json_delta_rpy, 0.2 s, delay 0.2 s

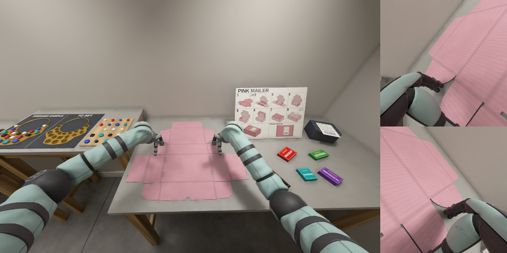R 651 -162 15, -6 -1 -100, 99 14 -6, 81, tips 13 -10 103, 18 89 104, 3 90 105. L 649 160 20, -6 1 -100, -99 14 6, 81, tips 13 10 103, 18 -89 104, 3 -90 105. Base. Camera 174 -1 544, 78 -2 -62, -2 -100 0

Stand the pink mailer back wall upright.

{"right": {"position": {"x": 0.1, "y": -0.2, "z": -0.4}}, "left": {"position": {"x": 0.1, "y": 0.1, "z": -0.7}}}
